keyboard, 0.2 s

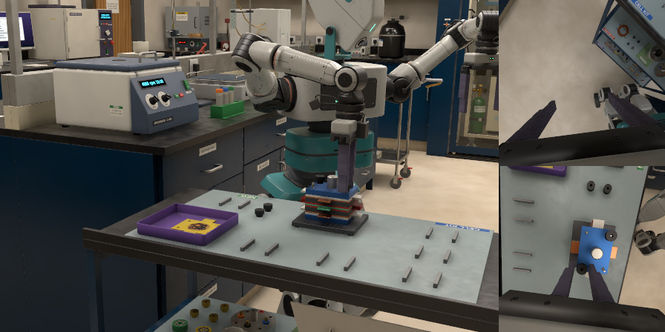R 238 397 1412, 0 100 0, 44 0 90, 34. L 715 265 1842, 0 100 0, -92 0 -40, 128. Base. Camera 521, 0 24 97, 100 -1 0

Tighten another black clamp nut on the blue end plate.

R> f1 q22
